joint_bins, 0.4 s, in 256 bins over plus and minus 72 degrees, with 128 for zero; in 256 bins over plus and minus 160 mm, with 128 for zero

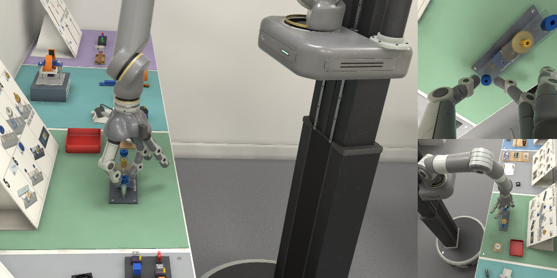R joints 27 64 29 114 -86 30 -156, 506 -6 836, 0 0 -100, -85 -52 0, 27, tips 0 -27 176, 30 109 170, 0 23 178, -30 111 168. Torso joints 936. Camera 749 1143 1502, -33 -84 -43, -94 33 10

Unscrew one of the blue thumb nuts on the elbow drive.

110 121 109 128 160 109 194 47 128 128 128 128 134 123 128 129 128 128 135 122 128
